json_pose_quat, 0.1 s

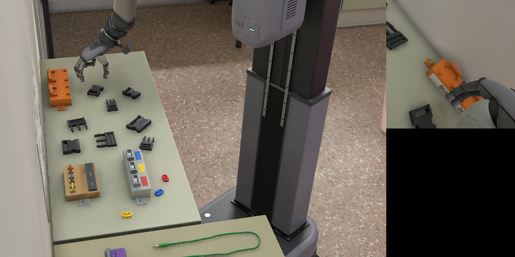R 378 -359 56, 0 0 -100, 85 -53 0, 54, tips 13 6 105, 20 73 105, 5 72 105, -8 34 55. Base. Camera 1320 966 1058, -58 -56 -59, -71 70 3
{"arm": {"position": [0.378, -0.359, 0.056], "rotation": [0.000, 0.875, 0.484, -0.002], "gripper": 0.054, "thumb": [0.013, 0.006, 0.105], "index": [0.020, 0.073, 0.105], "middle": [0.005, 0.072, 0.105], "ring": [-0.008, 0.034, 0.055]}, "base": [0.000, 0.000, 0.000]}

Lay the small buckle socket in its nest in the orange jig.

{"arm": {"position": [0.377, -0.359, 0.055], "rotation": [0.003, 0.692, 0.721, 0.001], "gripper": 0.055, "ring": [-0.008, 0.033, 0.056]}}
